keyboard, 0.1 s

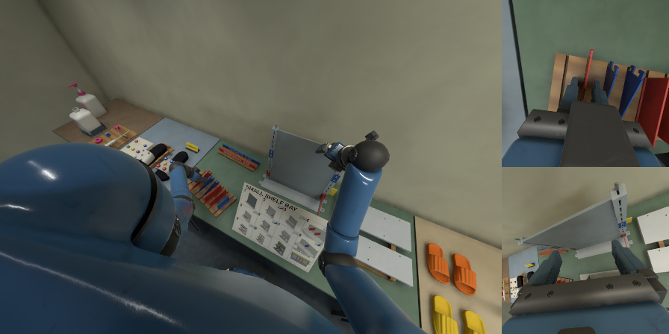R 295 466 410, 8 76 64, 80 33 -49, 94. L -309 874 602, 30 88 36, 73 2 -68, 28. Base. Camera 926, 0 79 62, 100 0 0

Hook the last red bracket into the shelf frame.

L> f1
